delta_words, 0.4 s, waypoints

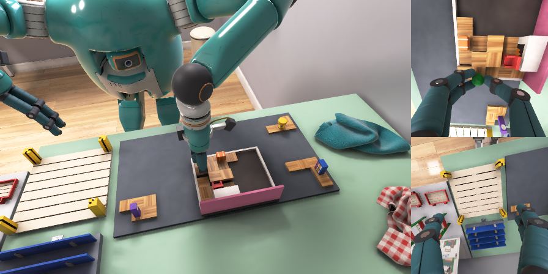R -391 318 332, 0 100 0, 100 0 7, 126, tips 0 -75 146, 12 74 147, -12 74 147. L -33 467 344, 0 100 3, 18 3 -98, 12, tips 0 15 145, 12 -15 146, -12 -14 146. Base. Camera 542, -3 74 68, 100 4 0

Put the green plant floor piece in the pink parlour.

R right 0 L down 3 near 1 tipnear 1 cw 1 tipright 1 close 12t500492497i500508497m500505498
